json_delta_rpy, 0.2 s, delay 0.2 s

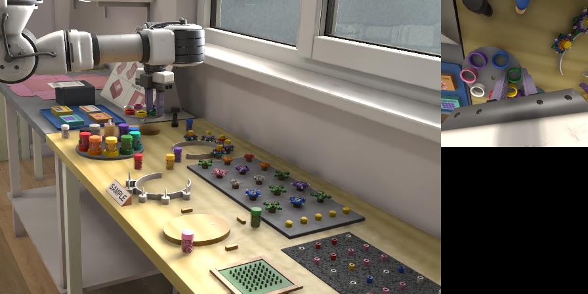R 621 373 79, 0 0 -100, 55 -83 0, 29. Base. Camera 256 -1178 488, 33 89 -31, 94 -33 5

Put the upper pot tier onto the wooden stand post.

{"arm": {"position": {"x": -29.8, "y": -32.9, "z": 13.4}, "rotation": {"roll": 0.0, "pitch": 0.1, "yaw": -2.1}, "grip": 0.19}}
